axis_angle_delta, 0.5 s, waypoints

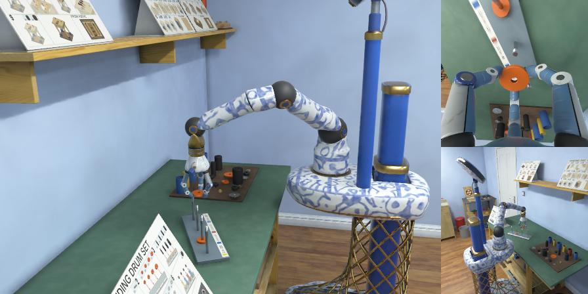R 531 286 154, 0 -1 -100, 91 -41 0, 42, tips 0 -29 146, 25 15 146, -25 14 146. Base. Camera 43 1728 772, 26 -93 -28, -97 -26 -3

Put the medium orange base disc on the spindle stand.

position: -0.1 3.1 -1.3; rotation: 0.96 -0.26 0.07 0.4; gripper: 2.7; thumb: 0.0 1.2 -0.4; index: -1.3 -0.8 -0.6; middle: 1.3 -0.7 -0.5
base: 0.0 0.0 0.0
